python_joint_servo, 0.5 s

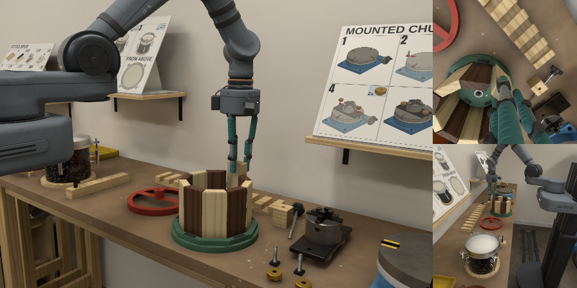R joints 19 6 37 109 -11 39 -124, 534 -201 149, -1 0 -100, 100 -1 -1, 27. Torso joints 876. Base. Camera -251 -704 414, 79 58 -22, 59 -81 1
arm.servo_j([0.326, 0.104, 0.653, 1.905, -0.184, 0.686, -2.164])
arm.gripper.move(0.027)
torso.move(0.876)
base.move(0.000, 0.000, 0.000)

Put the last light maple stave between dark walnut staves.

arm.servo_j([0.327, 0.121, 0.697, 1.991, -0.151, 0.526, -2.137])
arm.gripper.move(0.042)
